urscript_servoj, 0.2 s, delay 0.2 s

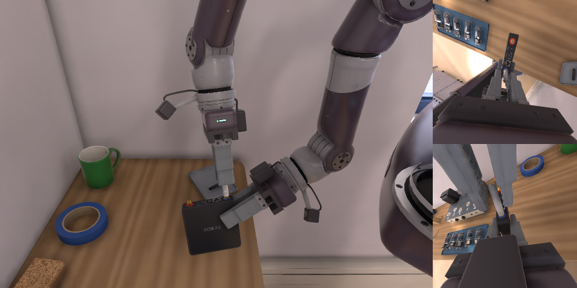R joints -46 40 64 77 -15 -60 21, 350 181 142, 42 75 -51, 72 -62 -31, 25. L joints -8 39 16 102 -8 43 -114, 372 170 218, -33 14 -93, 73 -59 -35, 19. Torso joints 853. Camera 101 486 553, 57 -61 -54, -72 -69 3
servoj([-0.8033, 0.6962, 1.1093, 1.3498, -0.2534, -1.0541, 0.3684]) # right
rq_move(188) # right
servoj([-0.1325, 0.6757, 0.2809, 1.7833, -0.1425, 0.7578, -1.9811]) # left
rq_move(204) # left
set_torso([0.853])

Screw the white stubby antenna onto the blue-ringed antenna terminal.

servoj([-0.8032, 0.6959, 1.1104, 1.3500, -0.2532, -1.0576, 0.3681]) # right
rq_move(214) # right
servoj([-0.1297, 0.6600, 0.3074, 1.7680, -0.1371, 0.7580, -1.0763]) # left
